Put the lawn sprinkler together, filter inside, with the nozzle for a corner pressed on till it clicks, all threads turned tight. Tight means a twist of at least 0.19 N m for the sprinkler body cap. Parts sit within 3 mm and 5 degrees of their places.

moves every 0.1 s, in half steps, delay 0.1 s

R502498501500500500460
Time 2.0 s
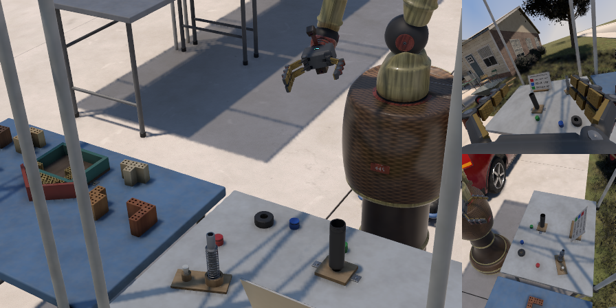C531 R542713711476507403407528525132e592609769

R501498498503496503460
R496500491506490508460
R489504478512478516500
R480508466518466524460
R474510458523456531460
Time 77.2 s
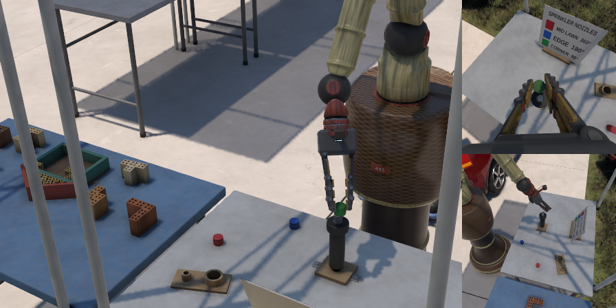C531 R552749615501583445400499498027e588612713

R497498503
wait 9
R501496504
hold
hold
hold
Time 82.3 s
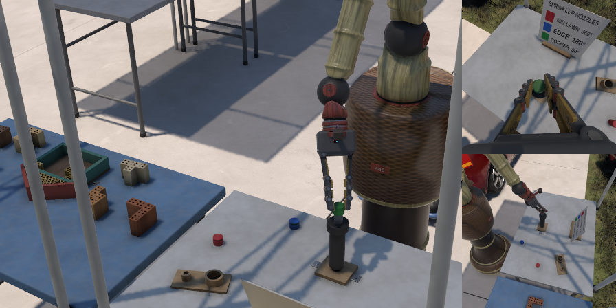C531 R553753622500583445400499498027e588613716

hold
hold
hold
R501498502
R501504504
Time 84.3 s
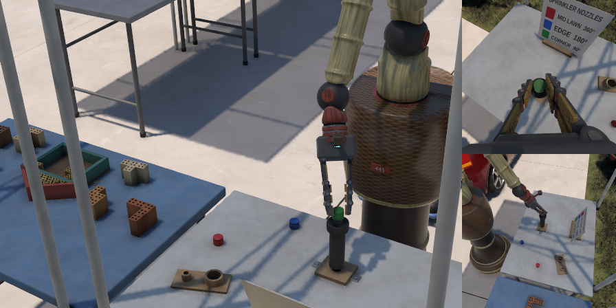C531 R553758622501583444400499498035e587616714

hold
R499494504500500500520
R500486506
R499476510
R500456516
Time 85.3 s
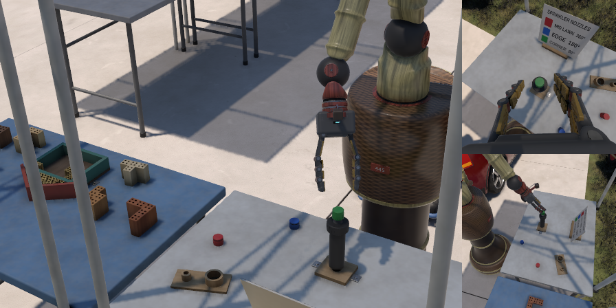C531 R553741628500583444400499498071e592605725

R500438529
R499460518
R497480510
hold
hold
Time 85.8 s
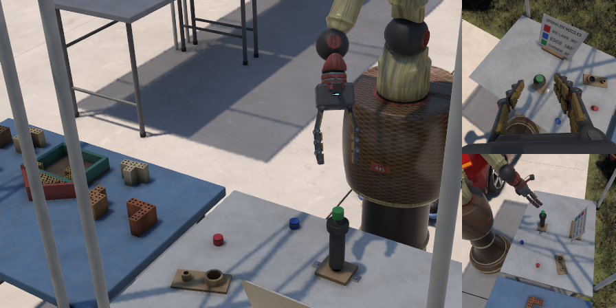C531 R552727634500583444400499498071e597598734

hold
hold
hold
hold
hold
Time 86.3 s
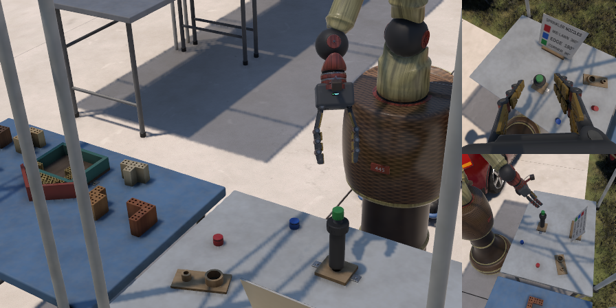C531 R552727634500583445400499498071e598598734

hold
hold
hold
hold
hold
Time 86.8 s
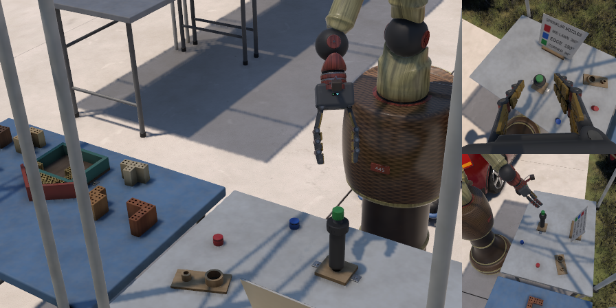C531 R552727634500583445400499498071e598598734

hold
hold
hold
hold
hold
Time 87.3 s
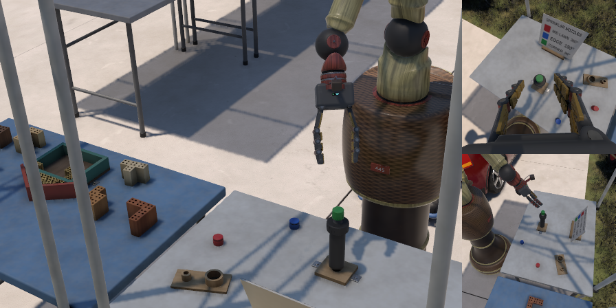C531 R552727634500583445400499498071e598598734

done
